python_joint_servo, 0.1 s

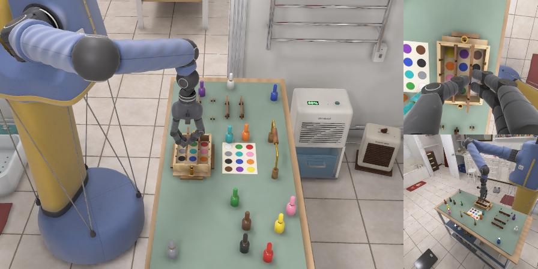R joints 115 34 -123 124 -67 8 -24, 623 -179 102, -1 -6 -100, -95 -31 3, 0, tips 0 -13 176, 15 10 178, -15 9 178. Torso joints 692. Base. Camera 1114 -1448 1309, -24 71 -66, 95 32 0
arm.servo_j([2.014, 0.597, -2.154, 2.157, -1.176, 0.134, -0.414])
arm.gripper.move(0.000)
arm.move_thumb(0.000, -0.013, 0.176)
arm.move_index(0.015, 0.010, 0.178)
arm.move_middle(-0.015, 0.009, 0.178)
torso.move(0.692)
base.move(0.000, 0.000, 0.000)

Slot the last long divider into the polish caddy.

arm.servo_j([2.007, 0.593, -2.156, 2.149, -1.178, 0.138, -0.418])
arm.move_thumb(0.000, 0.001, 0.170)
arm.move_index(0.015, -0.001, 0.173)
arm.move_middle(-0.015, -0.003, 0.173)
